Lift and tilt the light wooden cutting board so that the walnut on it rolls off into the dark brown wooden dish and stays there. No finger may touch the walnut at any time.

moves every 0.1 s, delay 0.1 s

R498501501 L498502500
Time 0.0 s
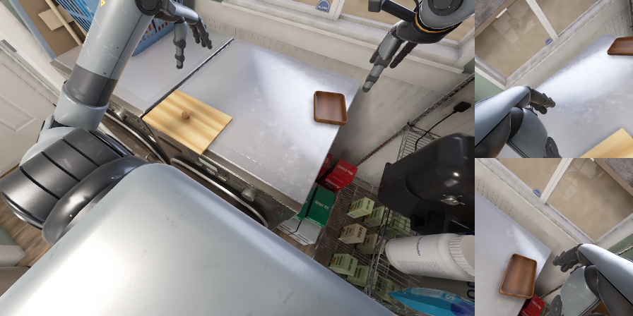C561 R581568347500600500555499584096t517487622i529606624m506607625r482607621e608531251 L468572378500600501445501416096t517513622i529394623m506393625r482393621e400584311

R499499501 L499499501
R499494501e508495486 L499494501e501488506
R499487501e508487486 L499488501e501481505
R498481501e508482486 L498482500e501475505
R498477500e507480487 L498477500e501472507
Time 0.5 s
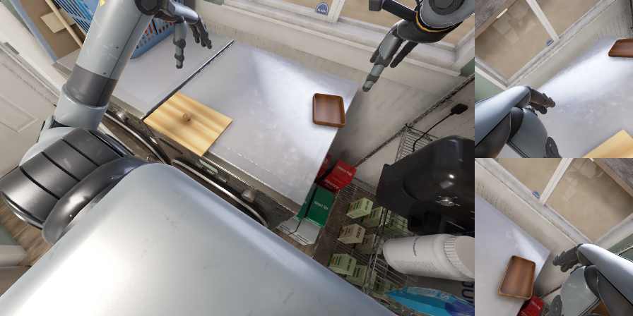C561 R581568347500600500555500584096t517487622i529606624m506607625r482607621e608532251 L468572378500600501445501416096t517513622i529394623m506393625r482393621e400585311

R499474501e507478486 L498474500e501470509
R499477502e507480486 L499477501e501472508
R499480502e508482486 L499481502e501474507
R498482502e508483486 L499482502e501475506
R498481501e508482486 L498481501e501475506
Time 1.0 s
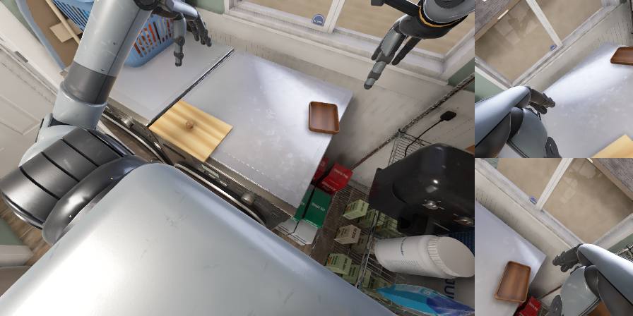C561 R581566347500600500555500584096t517487622i529606624m506607625r482607621e608531252 L467571378500600501445501416096t517513622i529394623m506393625r482393621e400584312

R499481501e508482485 L498482500e501475506
R499483501e508484485 L498484500e501477505
R499483501e508484486 L499483501e501476506
R498482501e508484485 L499482501e501476506
R499483501e508484485 L499483501e501476506
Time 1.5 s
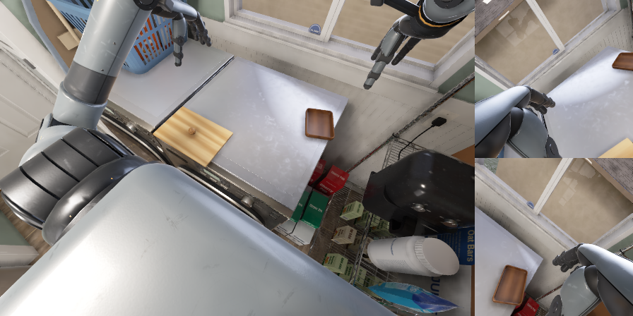C561 R581566347500600500555500584096t517487622i529606624m506607625r482607621e608530252 L467571378500600501445501416096t517513622i529394623m506393625r482393621e400583312

R499484502e508484485 L498484501e501477505
R498487502e509485485 L498488501e501478503
R498492501e509490485 L498493501e501483503
L499499501
hold
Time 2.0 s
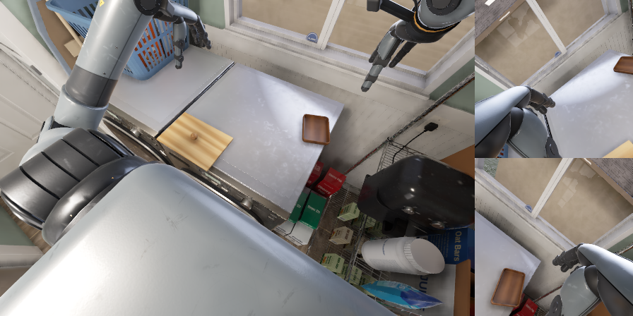C561 R581568347500600500555500584096t517487622i529606623m506607625r482607621e608531252 L467573378500600501445501416096t517513622i529394623m506393625r482393621e399584311

hold
hold
hold
L495511506501504500500
L493522512502508500500
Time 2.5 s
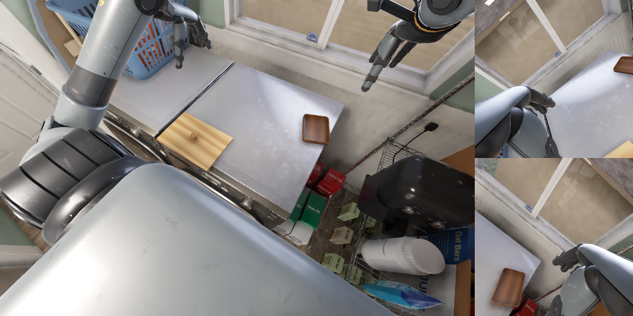C561 R581568347500600500555500584096t517487622i529606623m506607625r482607621e608531252 L467574379500600502443501418096t517513622i529394623m506393625r482393621e399585310

L492526514504512501500
L492525514505516501500
L493525514505517501500
L493525513505517501500
L493525512505517501500
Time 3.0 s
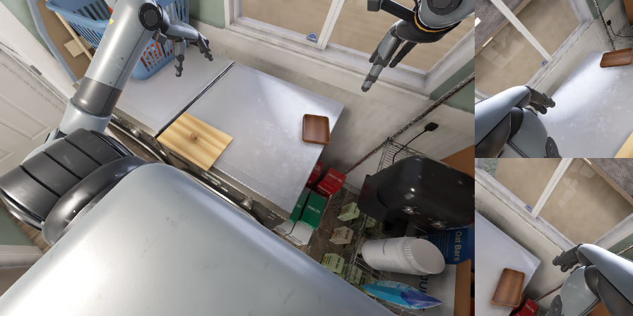C561 R581568347500600500555500584096t517487622i529606623m506607625r482607621e608531252 L464586385499600509424506435096t517513622i529394623m506393625r482393621e399588306

R499501501 L493525511505517501500
L493525511505517501500
L494526512505517501500
L494527512505518501500
L493527511505518501500
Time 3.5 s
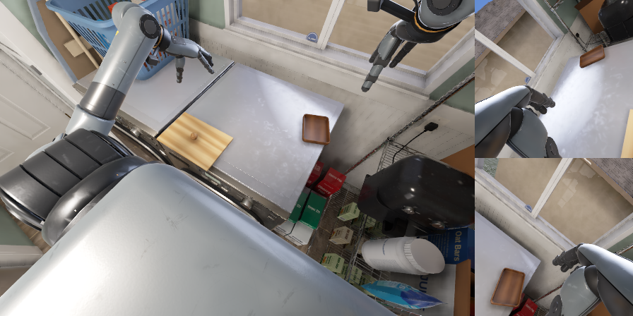C561 R581568347500600500555500584096t517487622i529606623m506607625r482607621e608531252 L461601393502598520406509467096t517513622i529394623m506393625r482393621e400591305

L493527511505517501500
L494527510506517501500
L494527509506517501500
L494528509505517501500
L494528509505517501500
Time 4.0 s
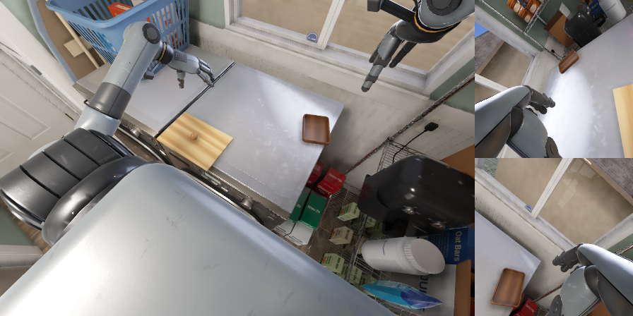C561 R581568347500600500555500584096t517487622i529606623m506607625r482607621e608531252 L458614397508596527400509497096t517513622i529394623m506393625r482393621e403592307

L494529509505517501500
L494530508505517502500
L495530507505517502500
L495530506505517501500
L495530506505517501500
